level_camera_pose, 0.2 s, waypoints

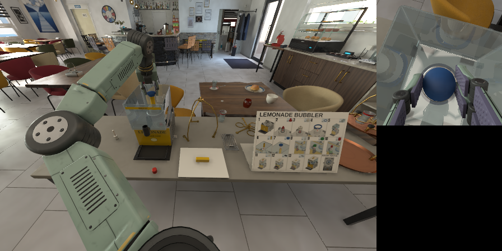R -196 267 628, -13 89 44, 96 0 27, 44. Base. Camera 578, 0 62 78, 100 0 0
R451567407487589544596500527044 B500500500

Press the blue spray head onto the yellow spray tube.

R451570407488589544596500527035
